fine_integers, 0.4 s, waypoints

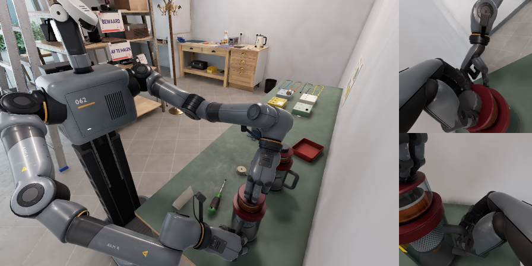R 724 43 108, -2 69 -73, 100 3 0, 10, tips 16 34 123, 25 59 125, 6 61 124, -14 43 56. L 714 128 229, 0 1 -100, -27 96 1, 35, tips 16 -18 123, 26 -70 124, 6 -69 124, -14 -43 57. Camera 822 -255 686, -53 64 -56, 77 64 0
72361,4250,10792,-17438,-18066,-6977,962,1591,3367,12302,2458,5892,12452,560,6065,12405,-1358,4300,5606,71433,12823,22894,4246,-31094,-105,3515,1626,-1774,12339,2562,-6995,12446,560,-6883,12434,-1354,-4264,5656

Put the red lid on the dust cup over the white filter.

72427,4224,10784,-17454,-18036,-6967,0,2175,6379,10998,2361,4321,11836,560,4655,11713,-1339,4311,5608,71240,12867,22569,2749,-31263,-108,2007,1926,-4474,11739,2463,-5507,12053,560,-5683,12034,-1330,-4180,5716
